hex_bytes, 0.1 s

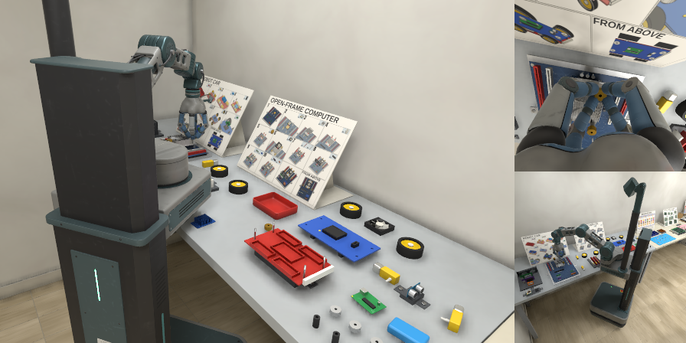R -243 485 1531, 0 100 0, 5 0 -100, 15, tips 0 -16 156, 17 0 157, 0 17 157, -17 0 157. Base. Camera 558, 2 39 92, 100 -5 0

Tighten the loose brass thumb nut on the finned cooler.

800800800800800800E298007E280281D80080380081C8017E2800801800800800
